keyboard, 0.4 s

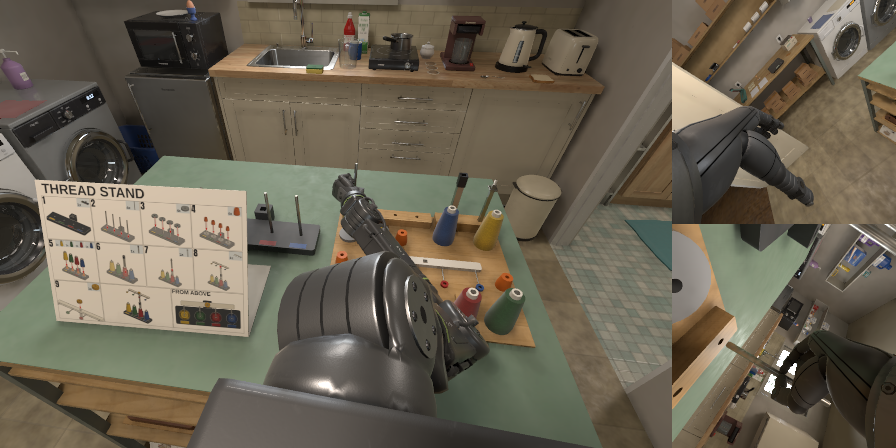R 51 500 706, 47 23 85, -87 -4 49, 0, tips 15 30 91, 16 45 92, 5 38 54, -8 35 49, -17 33 45. L -417 146 -172, 0 100 0, 99 0 -17, 81, tips 13 10 103, 18 -89 104, 3 -90 105, -11 -90 102, -24 -88 86. Base. Head -80 42. Camera 615, 0 67 74, 100 0 0

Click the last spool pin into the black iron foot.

R> a1 f7 s2 i1 l1
